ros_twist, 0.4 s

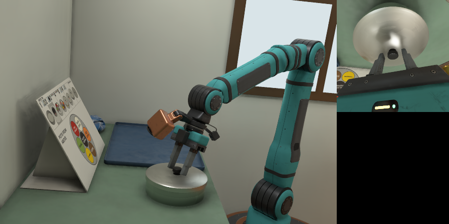R 476 373 81, 28 25 -93, -67 74 0, 48. Camera 515 1439 511, 1 -97 -24, -99 -3 10

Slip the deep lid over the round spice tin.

twist: {linear: {x: -0.050, y: -0.042, z: 0.127}, angular: {x: -0.01, y: 0.00, z: 0.00}}
gripper: {position: 0.070}
